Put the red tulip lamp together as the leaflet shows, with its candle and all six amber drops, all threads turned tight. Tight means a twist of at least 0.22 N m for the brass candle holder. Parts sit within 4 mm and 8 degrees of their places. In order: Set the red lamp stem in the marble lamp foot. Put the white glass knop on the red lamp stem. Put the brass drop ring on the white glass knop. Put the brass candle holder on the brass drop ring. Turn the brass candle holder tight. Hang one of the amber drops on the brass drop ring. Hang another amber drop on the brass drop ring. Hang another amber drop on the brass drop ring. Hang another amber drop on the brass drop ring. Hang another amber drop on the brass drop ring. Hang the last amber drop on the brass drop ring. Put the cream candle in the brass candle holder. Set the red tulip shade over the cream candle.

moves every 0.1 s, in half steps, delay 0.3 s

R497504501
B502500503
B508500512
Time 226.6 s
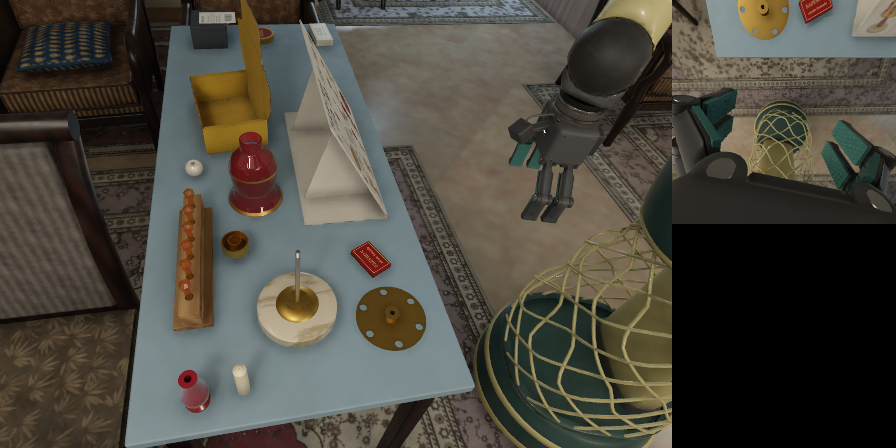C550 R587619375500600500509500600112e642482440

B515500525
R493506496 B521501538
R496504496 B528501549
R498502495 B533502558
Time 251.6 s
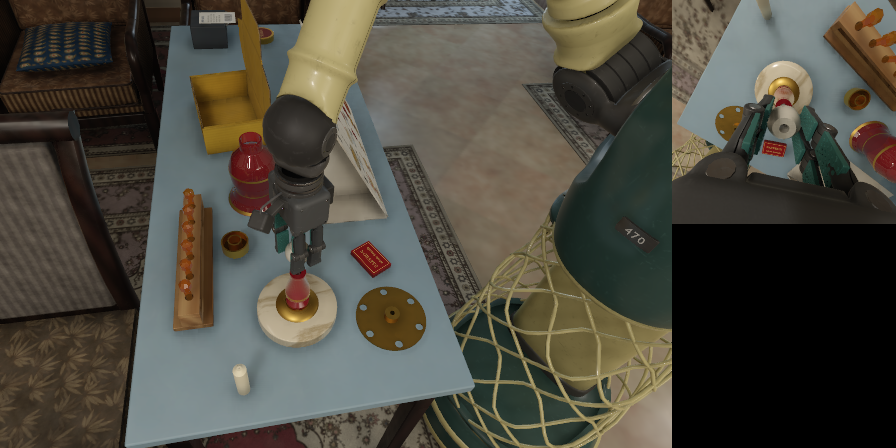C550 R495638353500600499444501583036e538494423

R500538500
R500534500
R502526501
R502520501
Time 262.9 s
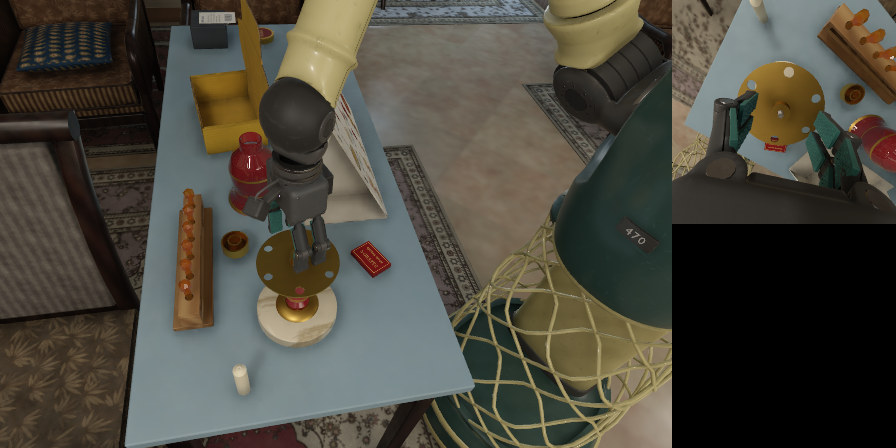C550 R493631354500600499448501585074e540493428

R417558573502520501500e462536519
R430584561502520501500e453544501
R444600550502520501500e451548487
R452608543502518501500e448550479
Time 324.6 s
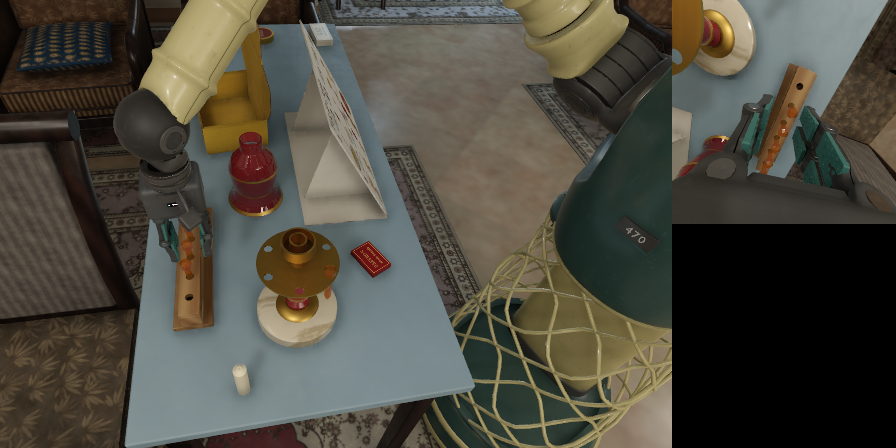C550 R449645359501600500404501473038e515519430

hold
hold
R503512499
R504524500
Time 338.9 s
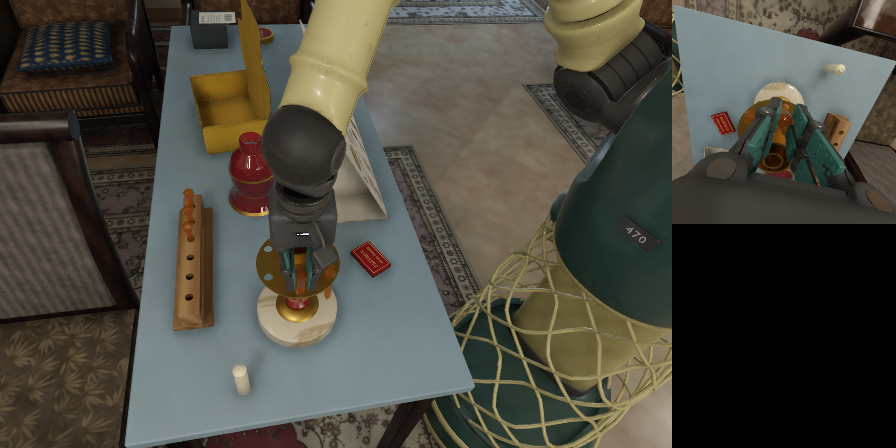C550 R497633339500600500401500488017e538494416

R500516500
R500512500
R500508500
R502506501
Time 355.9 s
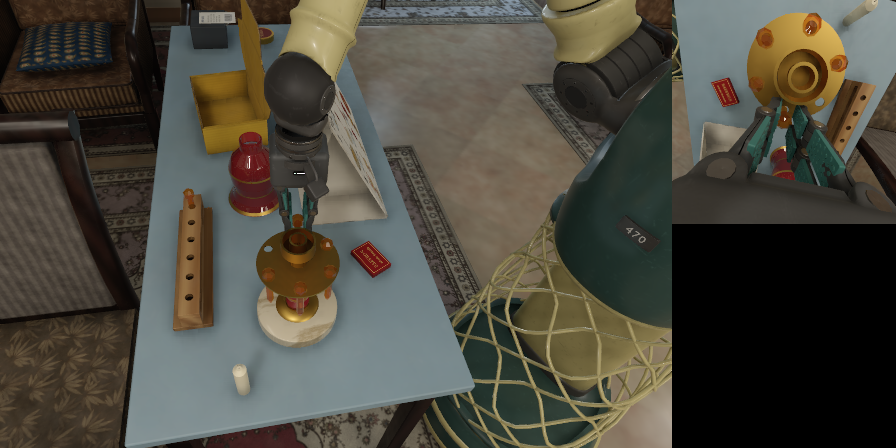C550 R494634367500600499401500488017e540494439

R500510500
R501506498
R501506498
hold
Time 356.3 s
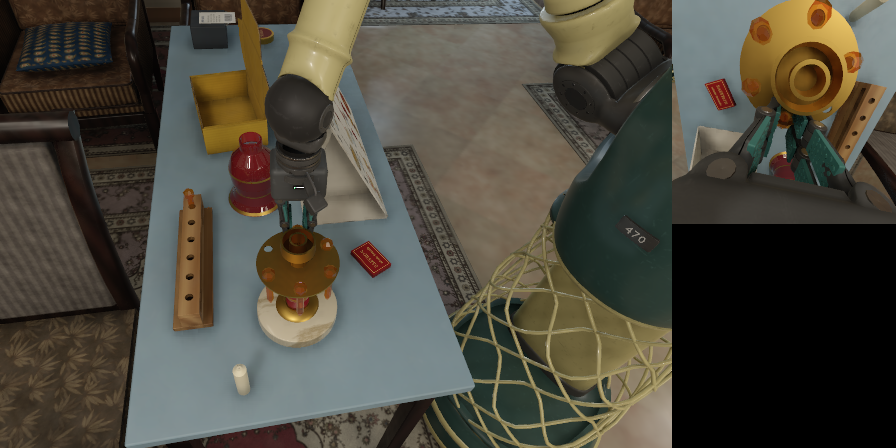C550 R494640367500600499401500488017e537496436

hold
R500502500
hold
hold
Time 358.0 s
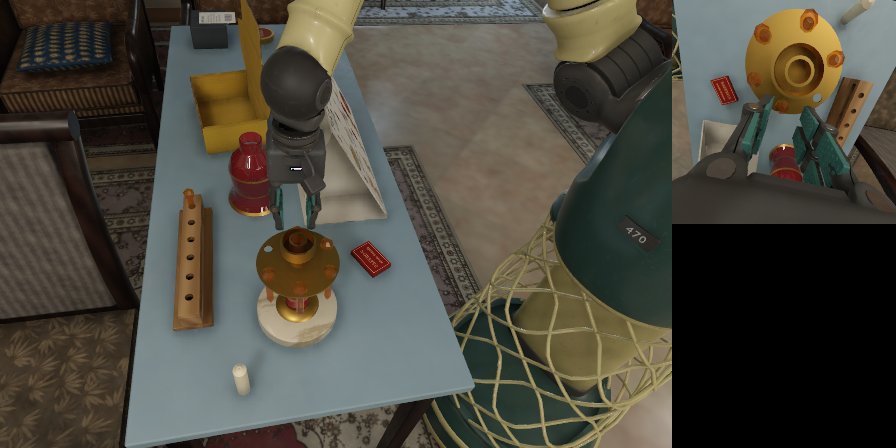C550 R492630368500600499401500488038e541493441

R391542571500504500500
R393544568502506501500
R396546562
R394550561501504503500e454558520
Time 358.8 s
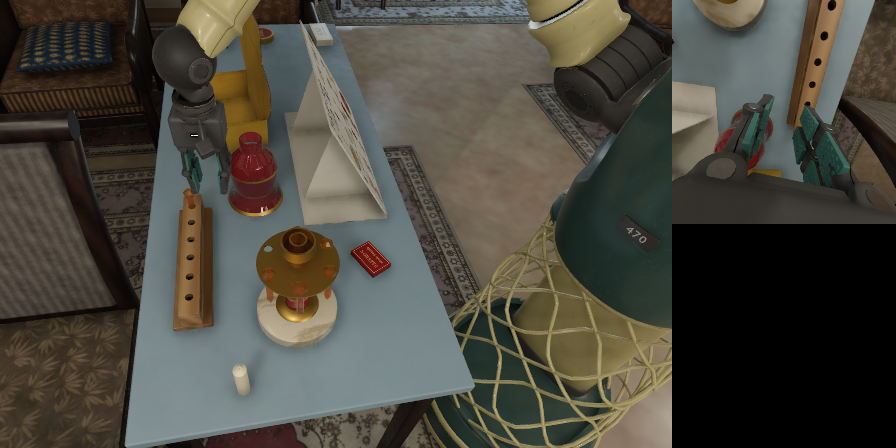C550 R449642395501600499400501494038e525512455

R474530516e486520497
R490518506e495508497
R497506501e500500500
hold
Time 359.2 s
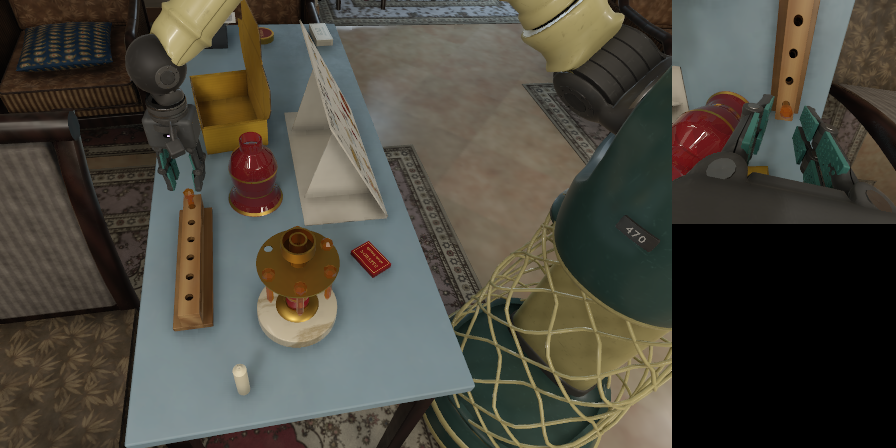C550 R437650402501600500400501496038e518523457

hold
R503512499
R503522499
R503530499
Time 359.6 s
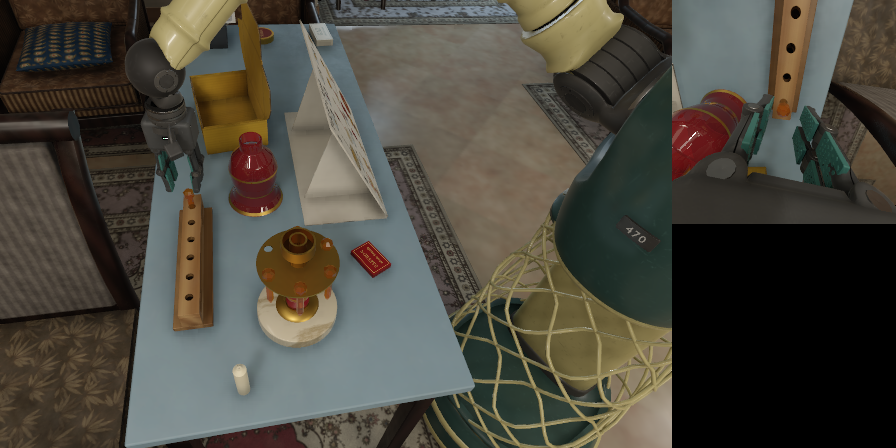C550 R436651403500600500400500496038e517524456

R501532498
R501526498
R501518498
R503510499
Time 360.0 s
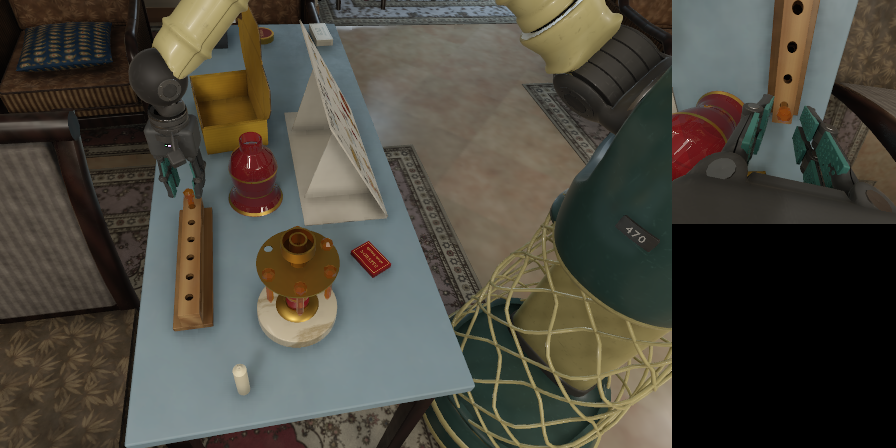C550 R436656403500600500400500496038e515526455

hold
hold
hold
R500502500500500500462
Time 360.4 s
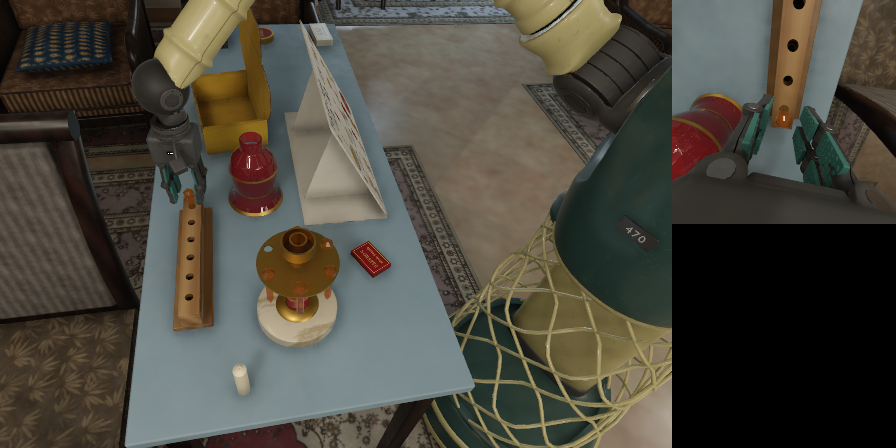C550 R436660403500600500400500496038e514528454

hold
hold
hold
R503488499
R501468498
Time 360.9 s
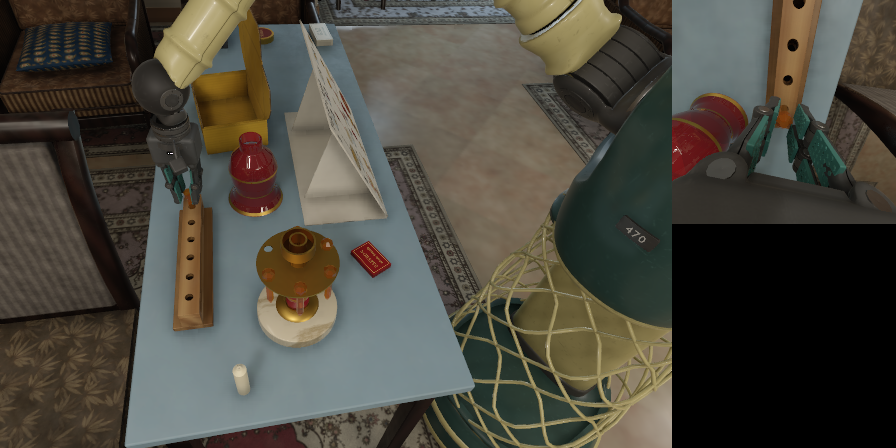C550 R436660403500600500400500496018e514528454

R504444497500498500500
R508426493500494500500e530464517
R525416477500484500500e536458518
R552416450501468498500e539454512
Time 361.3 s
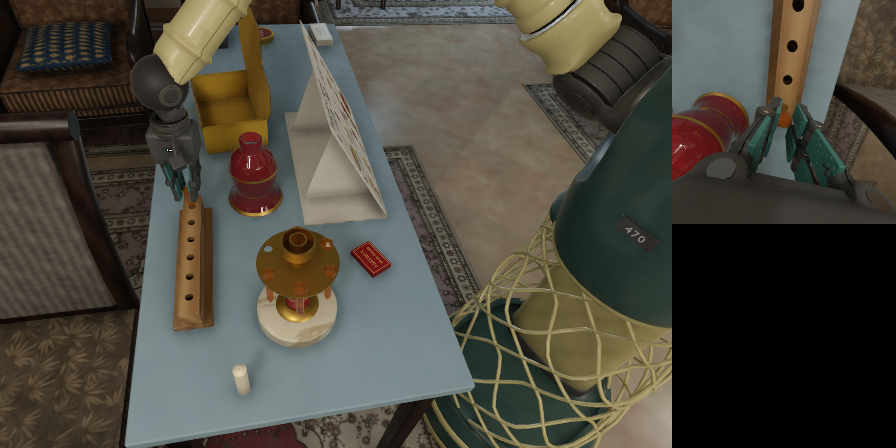C550 R436657403500600500400500496017e515526455

R572424431503454499500e537454507
R582430420502444501500
R588440416499440497500
R591448415499438497500
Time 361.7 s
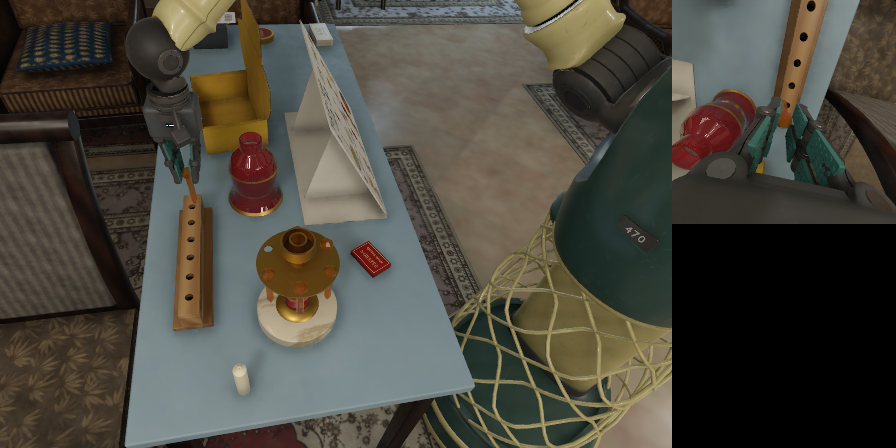C550 R441640398500600499401499483017e522518458

R590456413499440497500e519480498
R590462413499442497500e512484493
R584472421499450497500e509486487
R574480432498460499500e506486483
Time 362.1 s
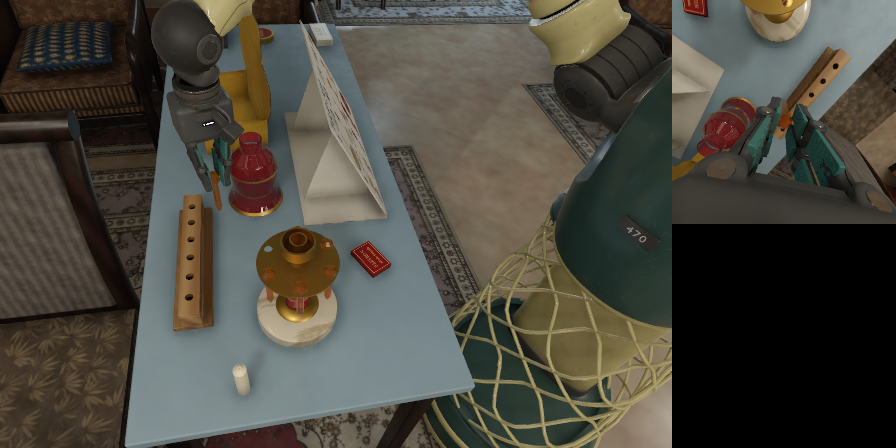C550 R460626380499600500418499443017e529510458

R558492446498472499500e503492486
R542504460499482497500e498496486
R525510477499490497500e496500489
R512508490e499500497
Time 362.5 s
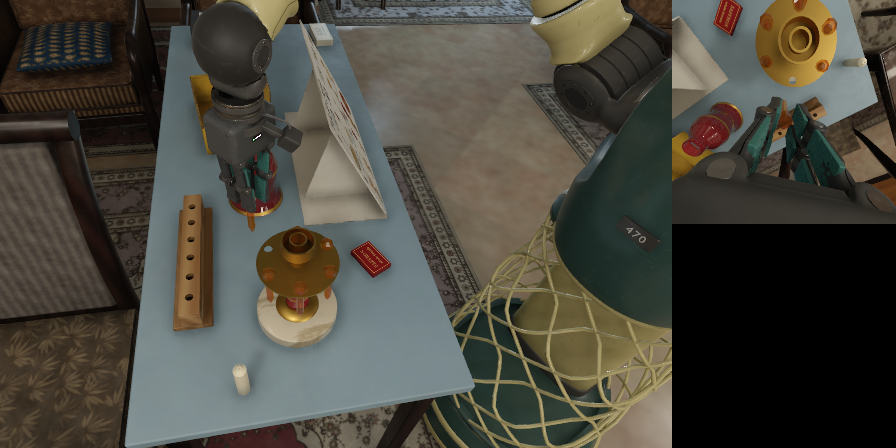C550 R477619364500600500443499418017e531506455

R504504497500498500500e501500503
hold
hold
R500512500
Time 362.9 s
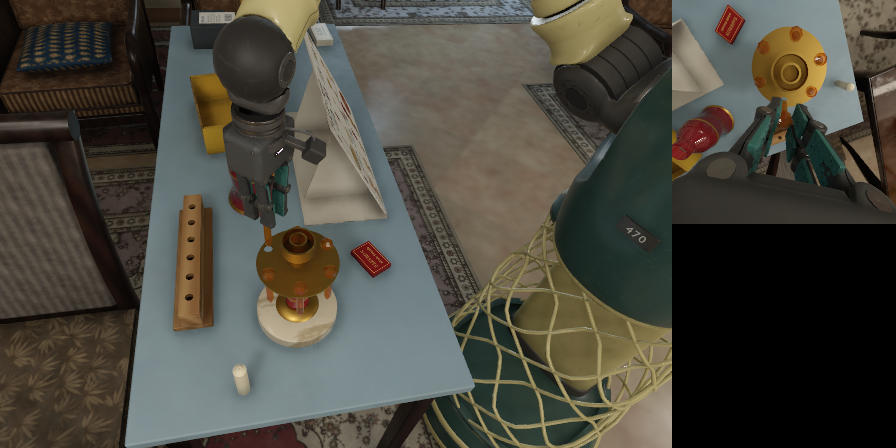C550 R483620358501600499451500413017e530506452

R502524501499500502500
R502534501
R500540500
R501546498
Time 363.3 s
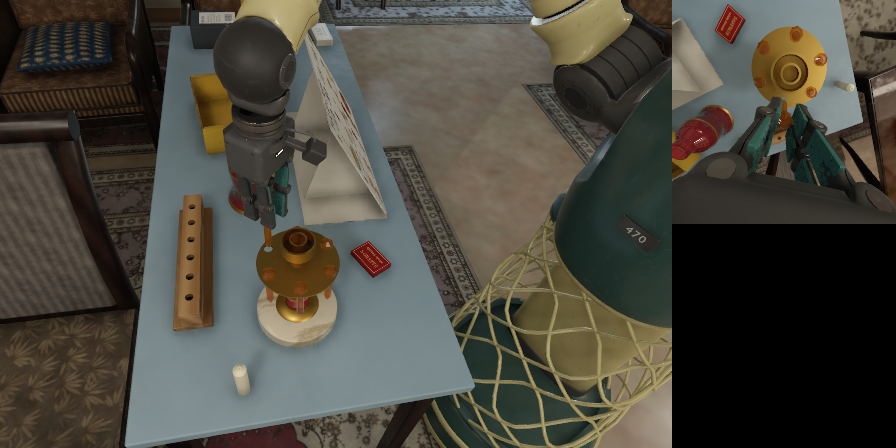C550 R483620358500600499451500413017e530506452

R501552498
R501550498
R502548501
R502536501
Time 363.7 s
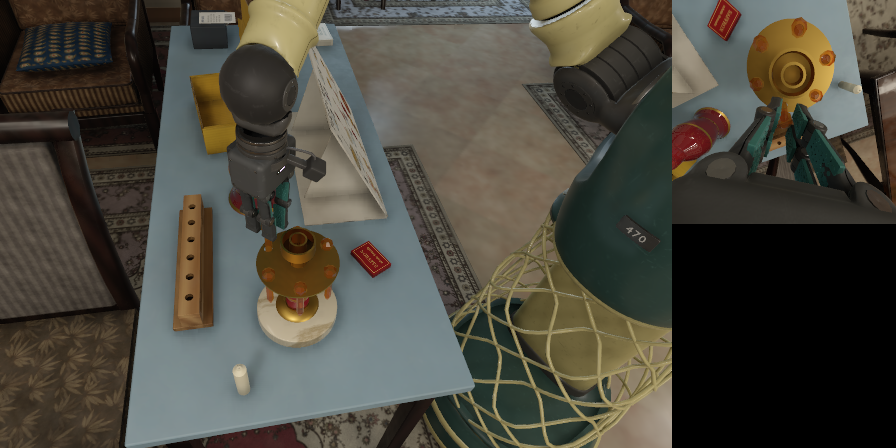C550 R483629358500600499451499413017e527508449

R503526499
R503516499e495508502
R503510499
R501506498
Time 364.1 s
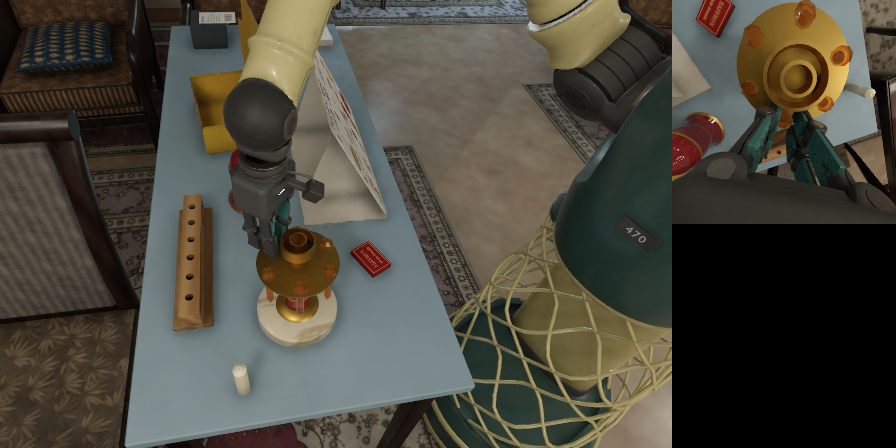C550 R483638358500600499451499413017e524511446

R501506498
hold
hold
R500502500
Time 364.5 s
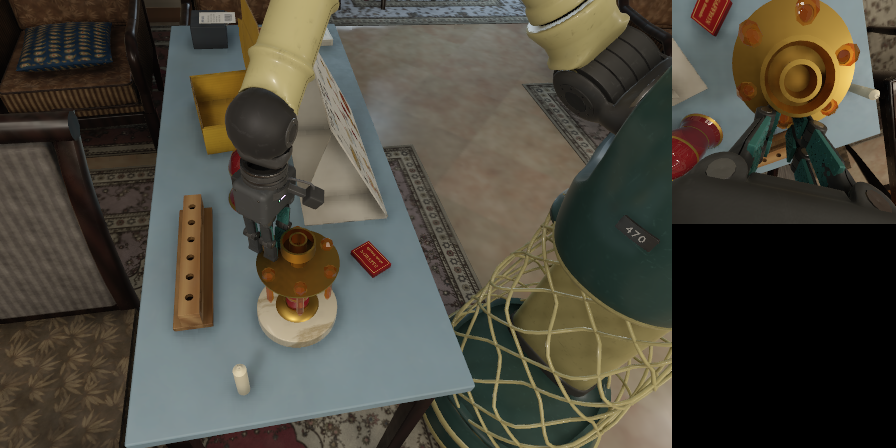C550 R483641358500600499451499413017e523512446

hold
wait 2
R503502499500500500523
hold
hold
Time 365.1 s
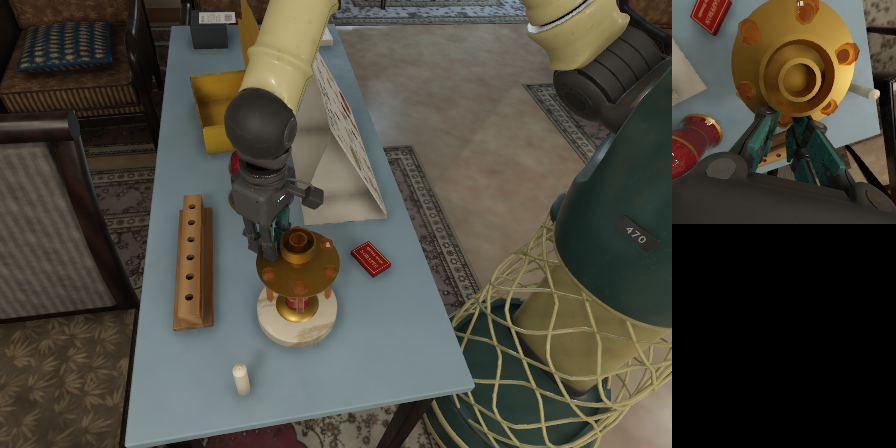C550 R482641358500600499451499413017e523512446

R500502500
R500496500
R500480500
R501458498
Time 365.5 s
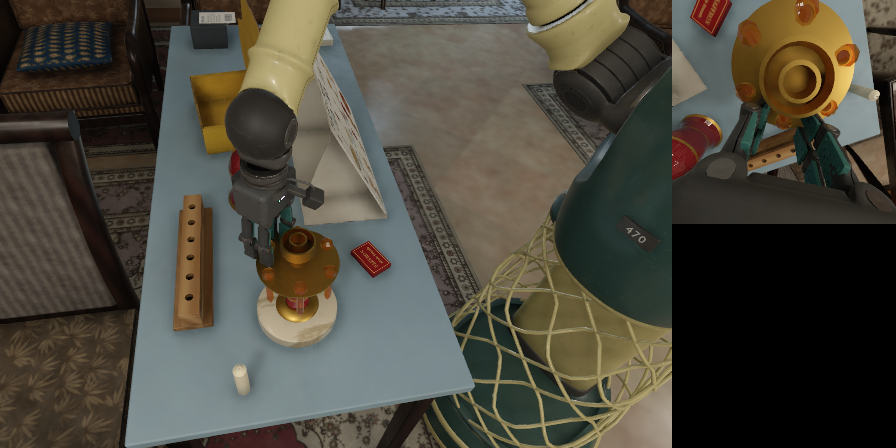C550 R483641358500600499451499413040e523512446

R501438498500504500500
R494430486500512500500
R475436456500528500500
R463460426503542499500e501480425
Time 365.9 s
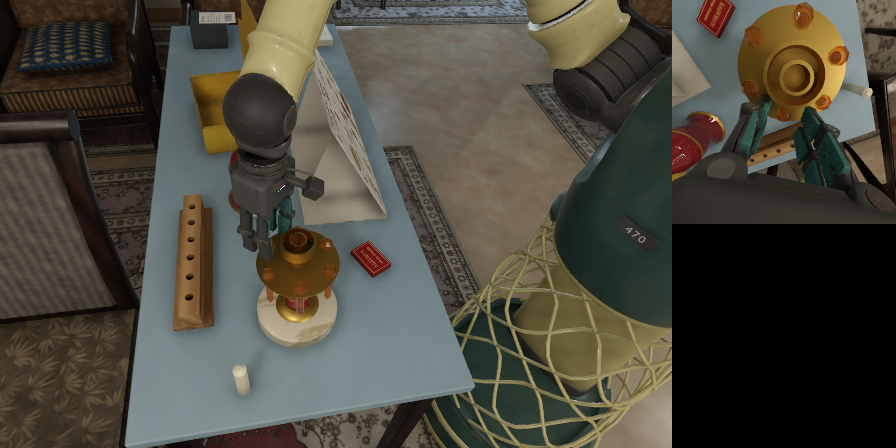C550 R482634358500600499451499413040e525511447

R468500402503554499500
R480538396500560500500
R492564398499564502500
R500578406499564502500
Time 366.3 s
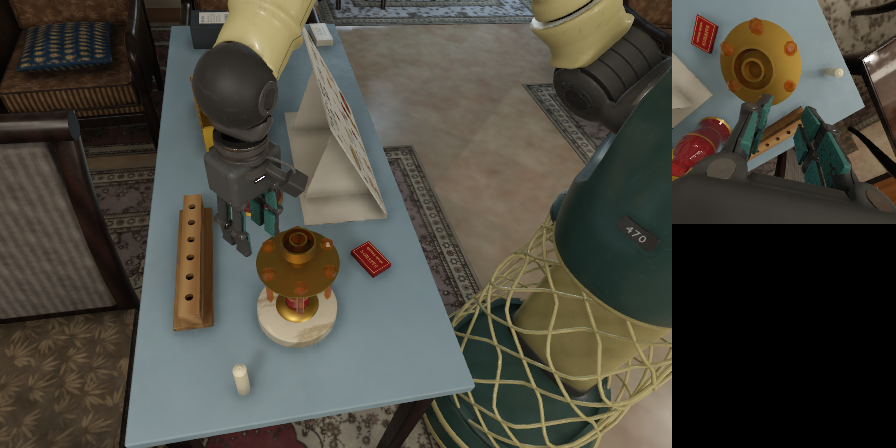C550 R477623347500600500432500427040e527505440

R501584416499560502500
R500582428499554502500
R501574443499542502500
R502564456497530501500
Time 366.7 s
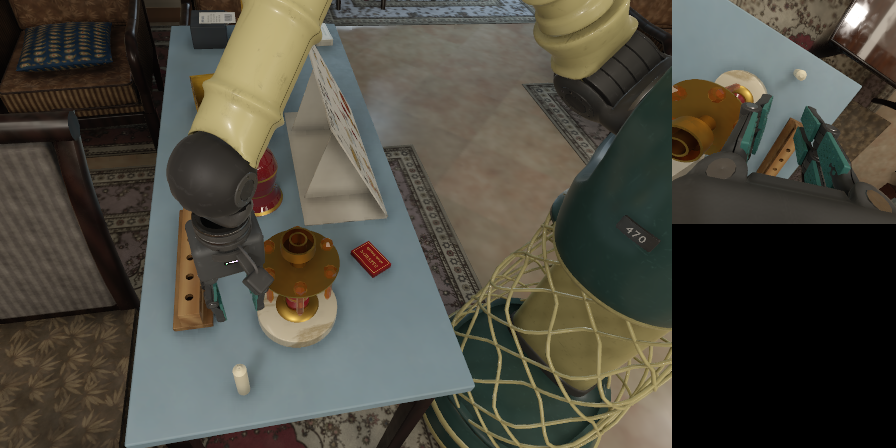C550 R475636326500600500406500466040e525507411

R502552474498520499500
R500538487500514500500
R500520496
hold
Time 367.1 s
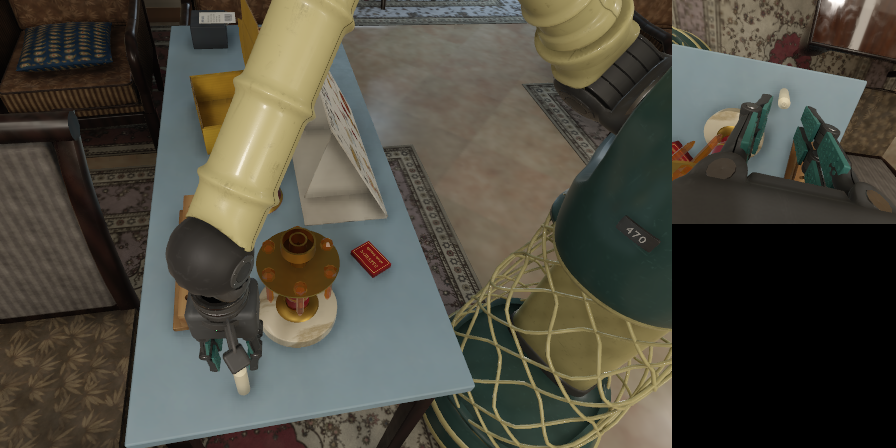C550 R475650315500600500400500493040e524513390

hold
hold
hold
hold
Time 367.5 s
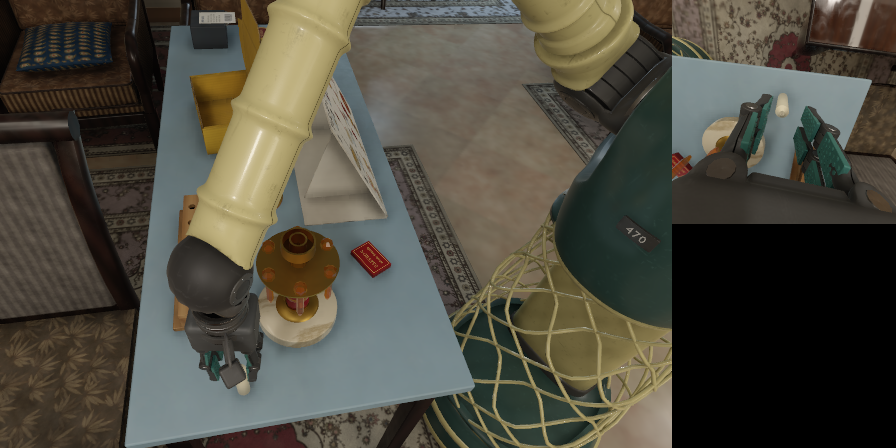C550 R475654314500600501400500498040e523516386

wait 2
R503514504
R504528504
R503538504
R502542501
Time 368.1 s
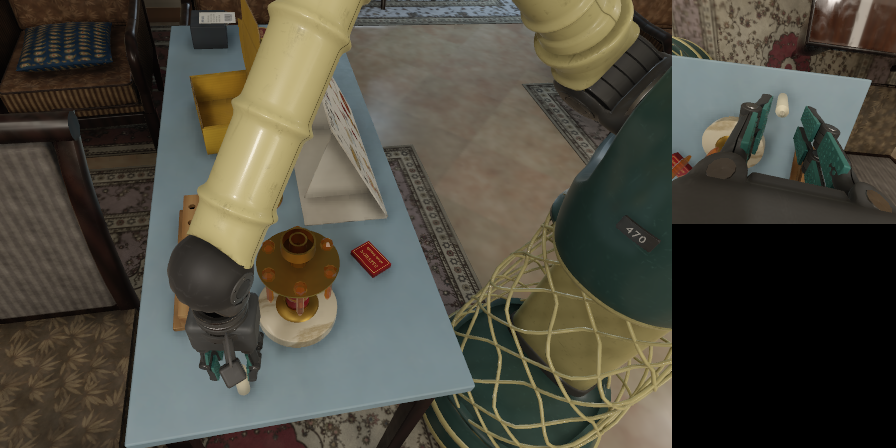C550 R475654314500600501400500498040e523516386

R500544500
R502542501
R500532500e491514500
R500522500
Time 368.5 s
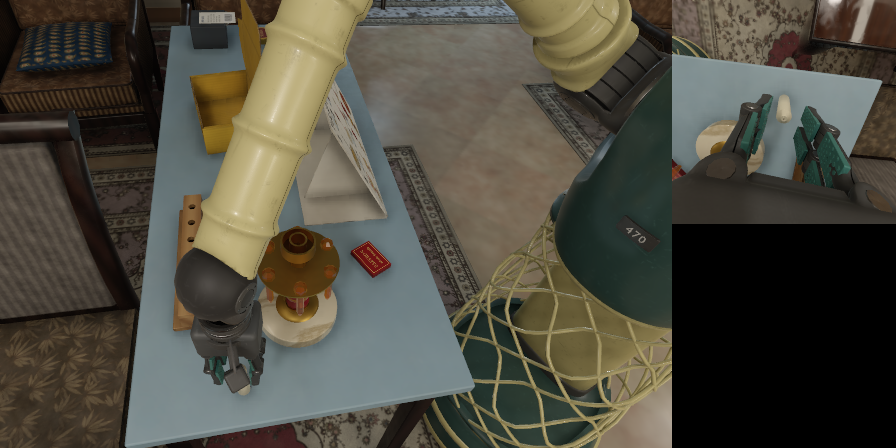C550 R475661314500600501400500498040e521519384

R499512502
hold
hold
R503502499
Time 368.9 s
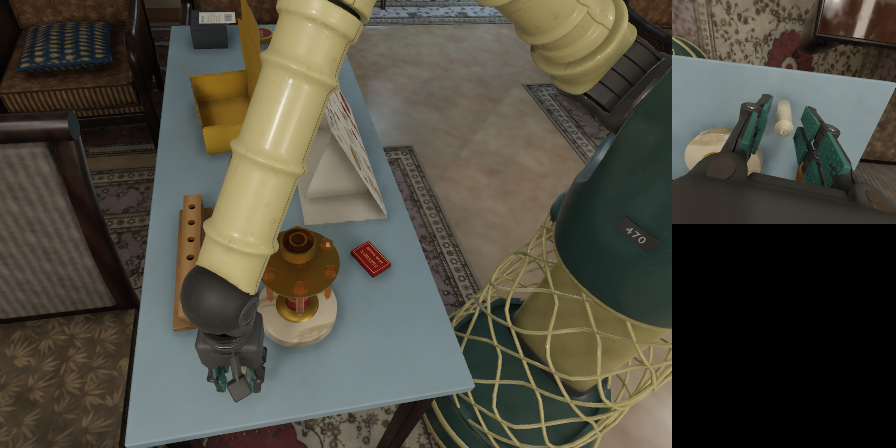C550 R475668314500600501400500498040e519523383

hold
R500502500
R500500500500500500460
hold
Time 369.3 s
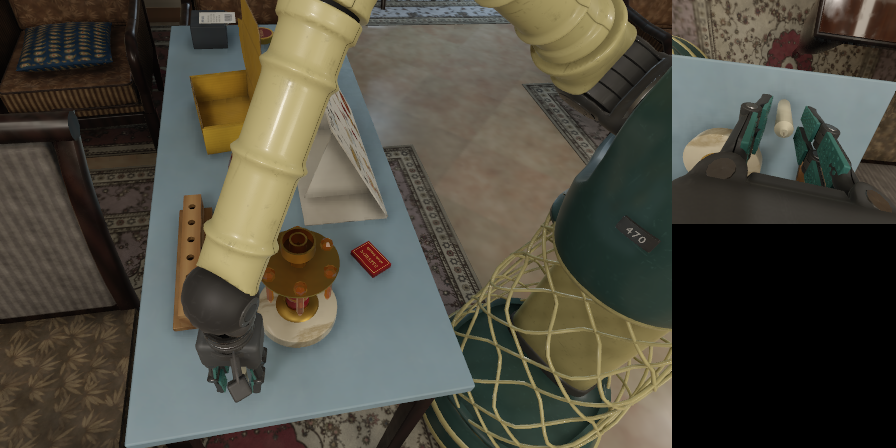C550 R475668315500600501400500498040e519524382

hold
hold
hold
hold
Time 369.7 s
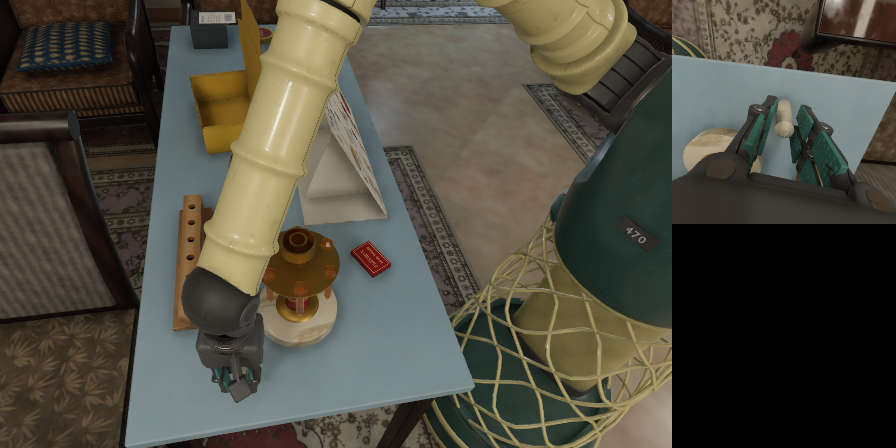C550 R475668314500600501400500498017e519523382

R500492500
R500472500
R503448504499502502500
R506426510500504500500
R510408521500508500500
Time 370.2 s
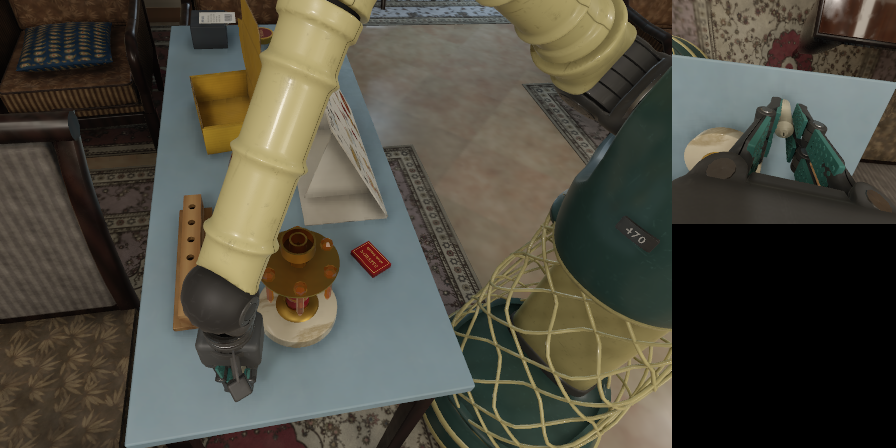C550 R475667314500600501400500498017e519523383

R515394532500512500500
R522386542500514500500
R523380545501516498500
R524382547501518498500e558428573
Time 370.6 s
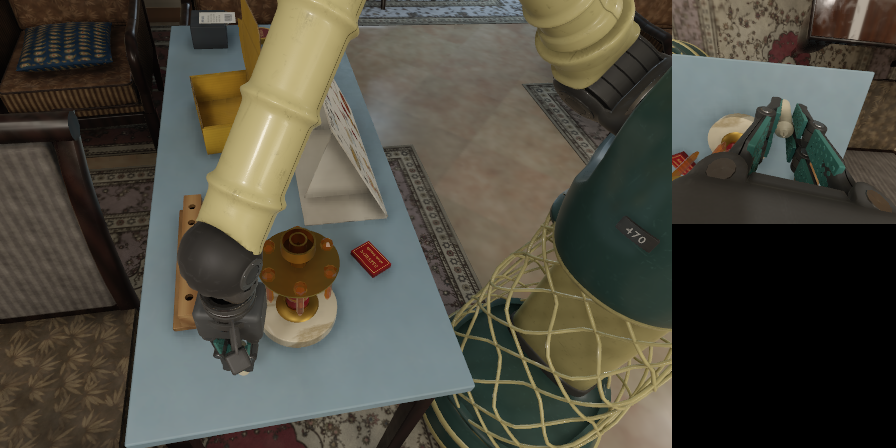C550 R477650318499600500400499502017e524513389

R527386554501518498500e562432577
R533400568501518498500e566436579
R542422583503516499500e569442581
R544450587503514499500
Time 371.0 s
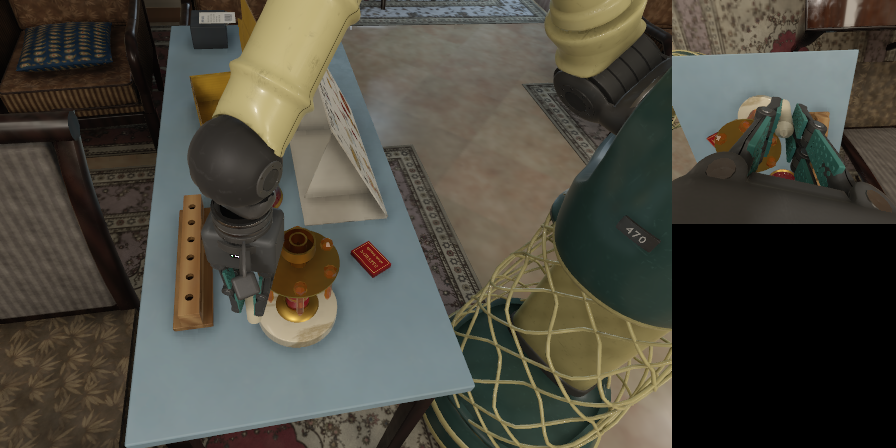C550 R482624328499600499401499514017e536497403

R542476581501512498500
R533498563501508498500
R523514545
R513518524503502499500
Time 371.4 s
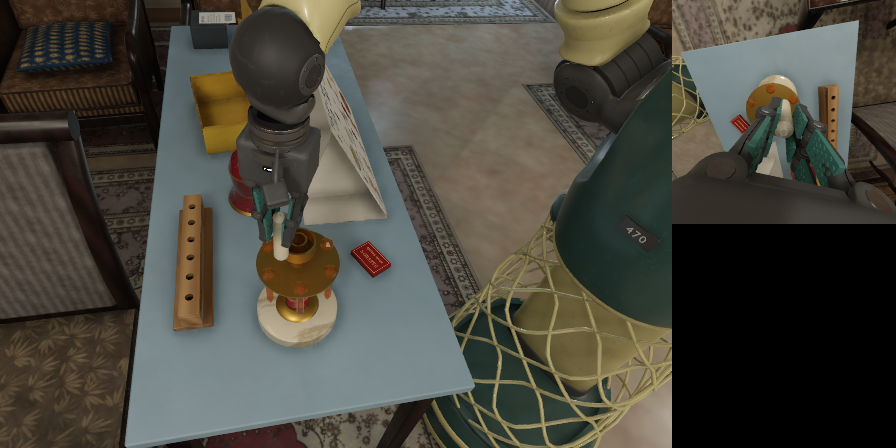C550 R491609345499600499403499525017e551484420

hold
hold
hold
R500504500
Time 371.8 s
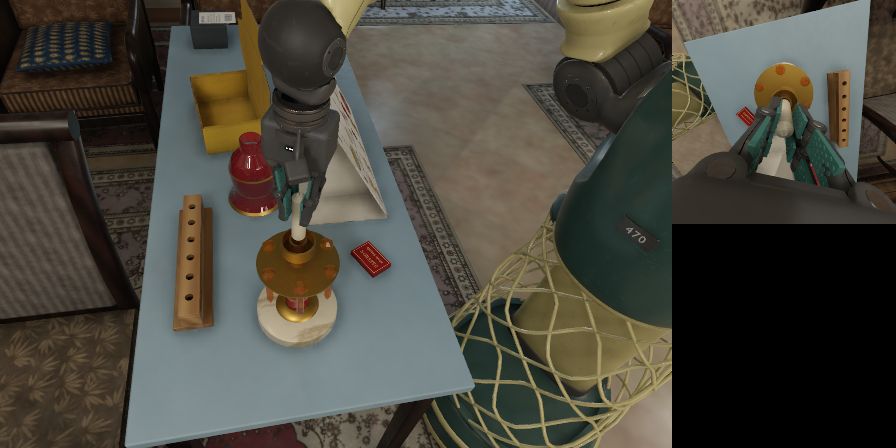C550 R495611353500600500404500528017e555482426

R499508502
R499512502
R500512500
R500512500
R500512500
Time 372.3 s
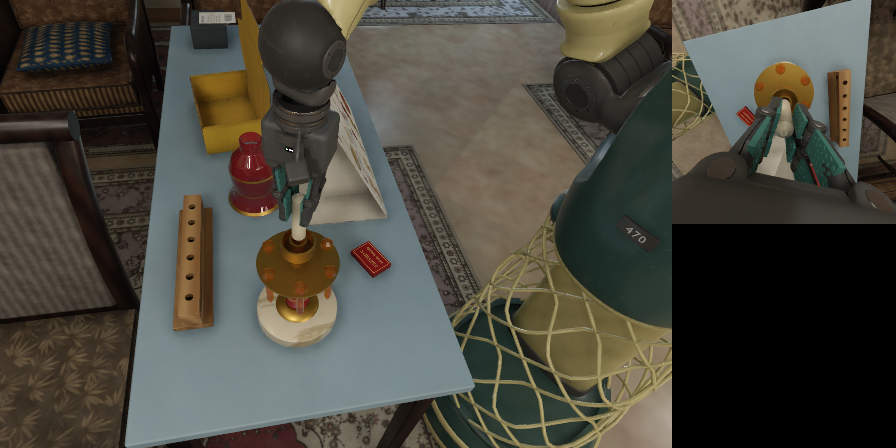C550 R495611353500600500404500528017e555482426

R500512500
R500514500
R500514500
R500514500
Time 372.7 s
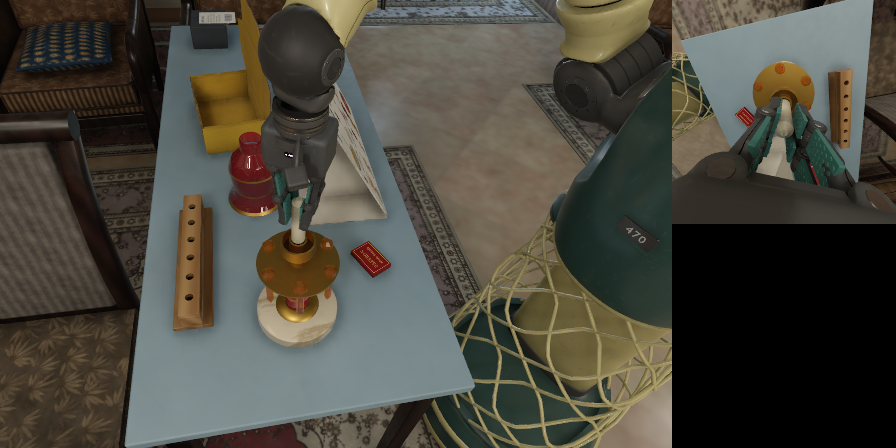C550 R495614353500600500404500528017e554482425

R500512500
R500512500
R500512500
R500512500
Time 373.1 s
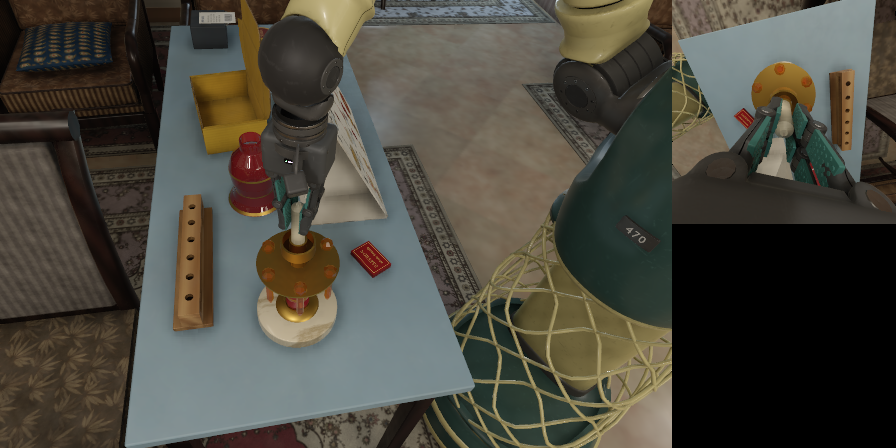C550 R495616353500600500404500528017e553483424

R502510501
hold
hold
R500504500500500500540
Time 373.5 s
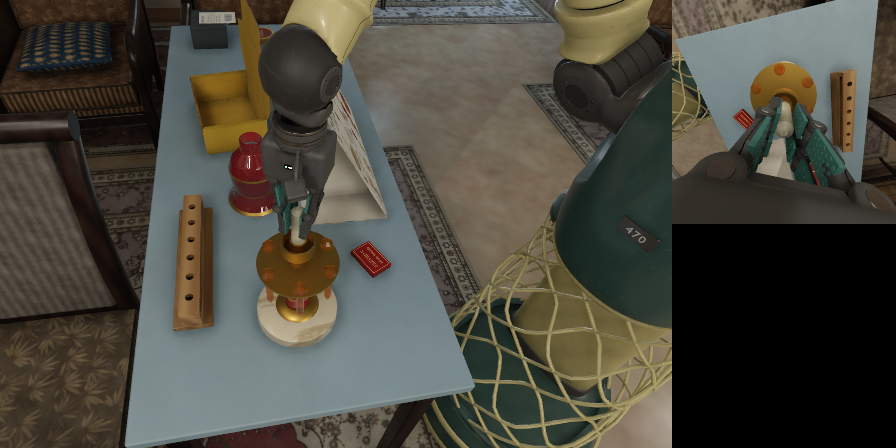C550 R495618353500600500404500528017e552484423

R500504500500500500540
R500502500500500500540
R500502500500500500540
R500502500500500500540
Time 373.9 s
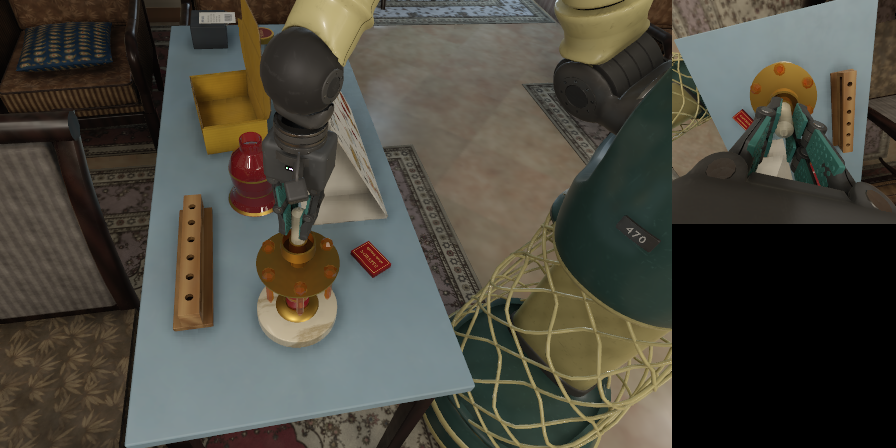C550 R495619353499600500404500528021e552484423

R500502500501500498538
hold
hold
R501498498
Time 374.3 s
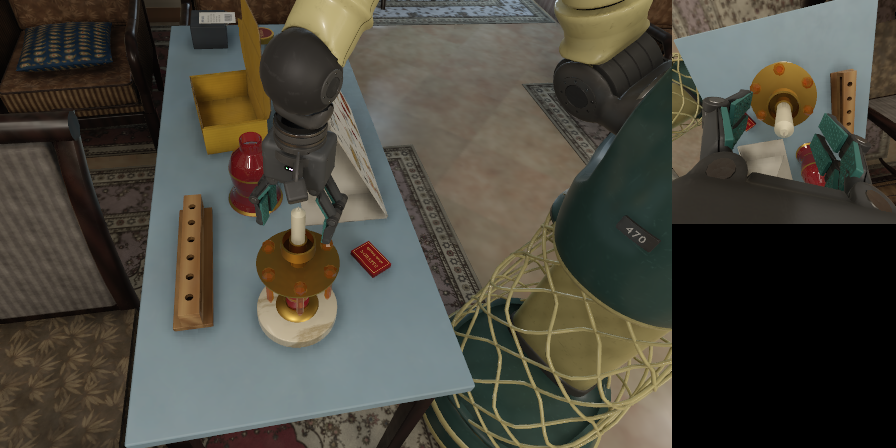C550 R495619353499600500404500528095e552484423

R503484499
R500464500
R499444502502500501500
R496436512507500499500
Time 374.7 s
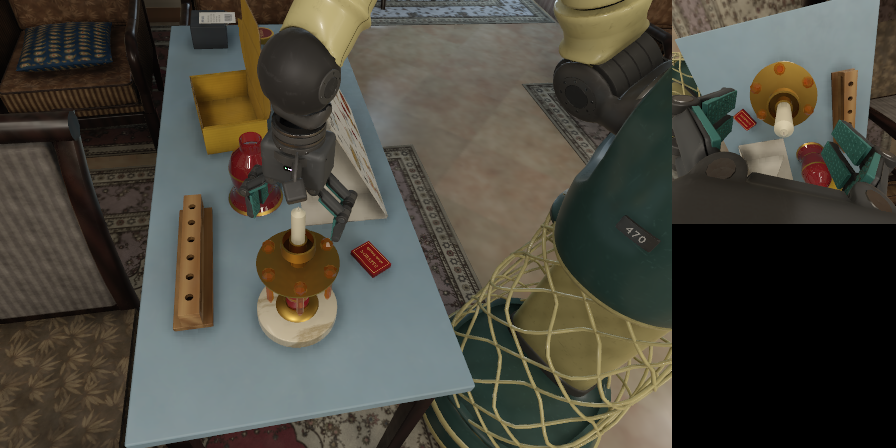C550 R495619353500600500404500528112e552484423

R484464546521500495500e513492504
R468504582534500490500e492504480
R457536601546500487500e474514445
R454548602554500485500
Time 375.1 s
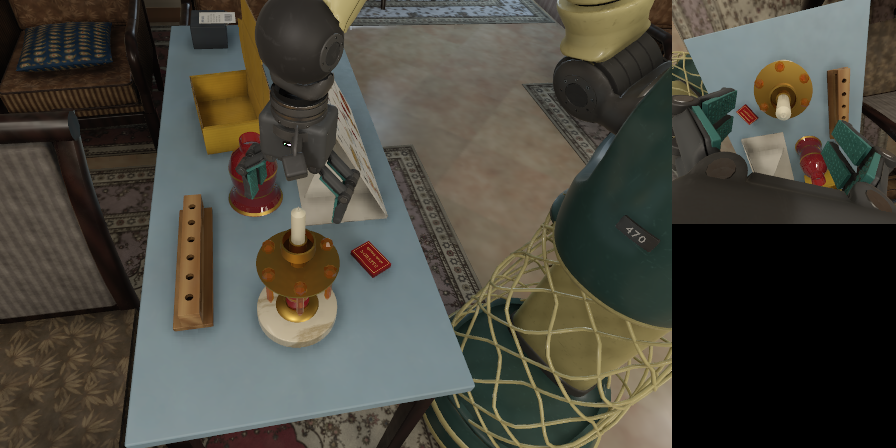C550 R495608354500600502404500528112e557481427

R458552595559500484500
R458554589561498485500
R454560580561498485500
R450566569559498484500e430584385
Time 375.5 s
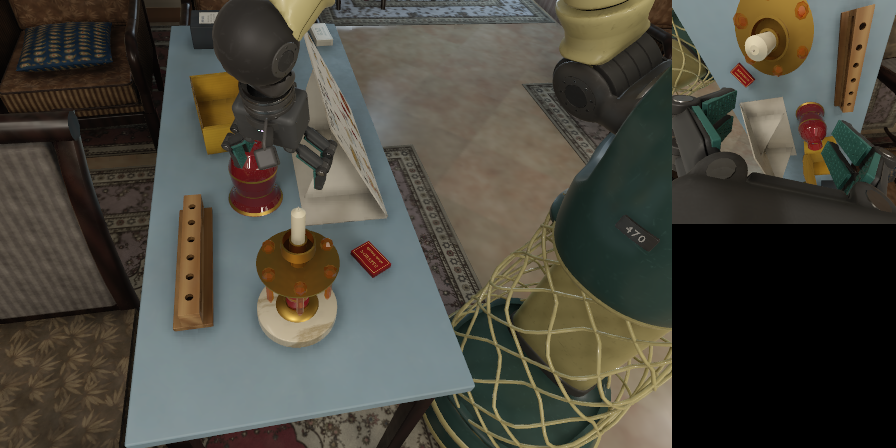C550 R487612374510595531404501528112e552484417

R447570554558498486500e417602401
R443574543555498487500e419616402
R442576541554498486500e427628399
R444578541553498488500e436636408
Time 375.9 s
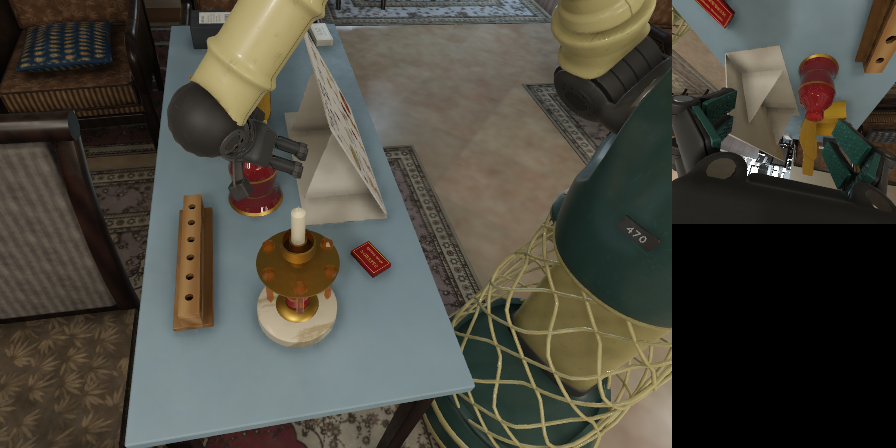C550 R478624391520572567404501528112e538497394

R452572543545498491500e445626431
R464566542535496493500e456606454
R475552537525496495500
R488540530518498495500
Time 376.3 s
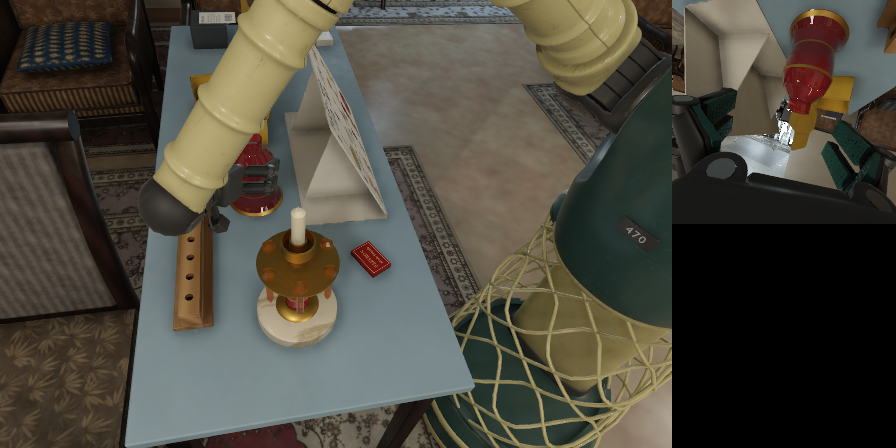C550 R465639400526539588404501528112e521524375

R496524518513498497500
hold
R500504500
hold
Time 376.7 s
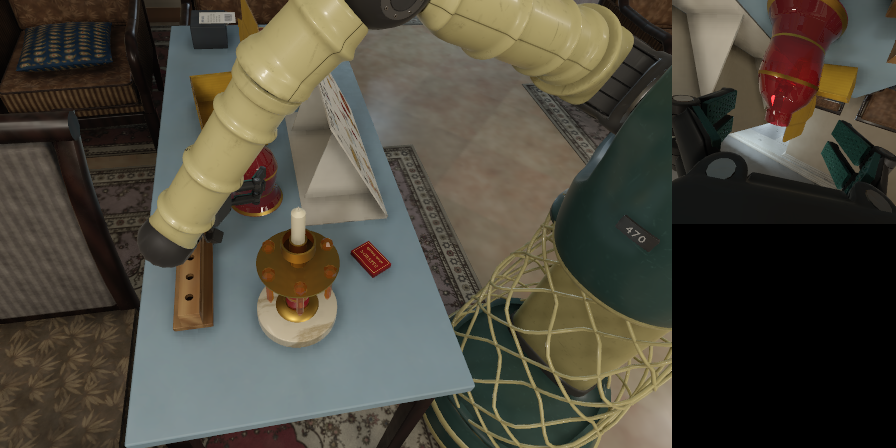C550 R459649408527520594404500527112e513543368

hold
R503510508
R509520518
R516528530
